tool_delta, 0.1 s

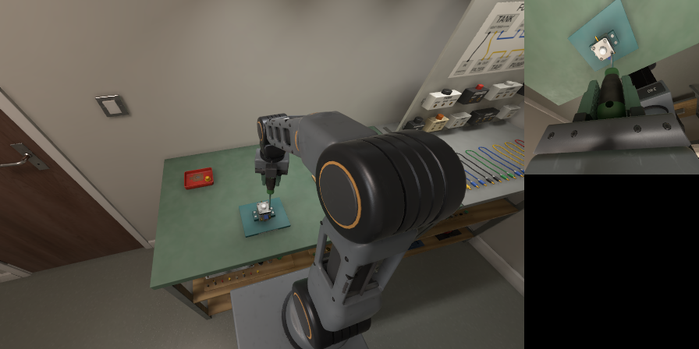R 29 477 424, 0 100 -1, 100 0 -8, 31. Base. Head -15 47. Camera 715, 0 73 68, 100 0 0

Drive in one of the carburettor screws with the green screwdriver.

R499504504500501560492
